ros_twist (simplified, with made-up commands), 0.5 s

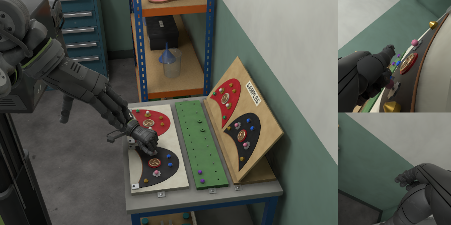R 360 -391 546, 0 0 -100, 100 0 0, 81, tips 13 -10 103, 18 89 104, 3 90 105, -11 90 102, -24 88 86. L 398 101 -2, 53 -21 -82, -62 56 -55, 0, tips 45 -84 66, 19 -40 48, 4 -38 45, -10 -35 39, -24 -36 37. Base. Camera 517 -871 923, -6 80 -60, 100 5 -2

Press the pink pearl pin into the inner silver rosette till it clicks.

right_twist: {linear: {x: -0.001, y: 0.000, z: 0.000}, angular: {x: 0.00, y: 0.00, z: 0.00}}
right_gripper: {position: 0.081}
right_thumb: {thumb_x: 0.000, thumb_y: 0.000, thumb_z: 0.000}
right_index: {index_x: 0.000, index_y: 0.000, index_z: 0.000}
right_middle: {middle_x: 0.000, middle_y: 0.000, middle_z: 0.000}
right_ring: {ring_x: 0.000, ring_y: 0.000, ring_z: 0.000}
right_little: {little_x: 0.000, little_y: 0.000, little_z: 0.000}
left_twist: {linear: {x: 0.002, y: 0.002, z: 0.003}, angular: {x: 0.00, y: 0.00, z: 0.00}}
left_gripper: {position: 0.000}
left_thumb: {thumb_x: 0.000, thumb_y: 0.000, thumb_z: 0.000}
left_index: {index_x: 0.000, index_y: 0.000, index_z: 0.000}
left_middle: {middle_x: 0.000, middle_y: 0.000, middle_z: 0.000}
left_ring: {ring_x: 0.000, ring_y: 0.000, ring_z: 0.000}
left_little: {little_x: 0.000, little_y: 0.000, little_z: 0.000}
cmd_vel: {linear: {x: 0.000, y: 0.000}, angular: {z: 0.000}}
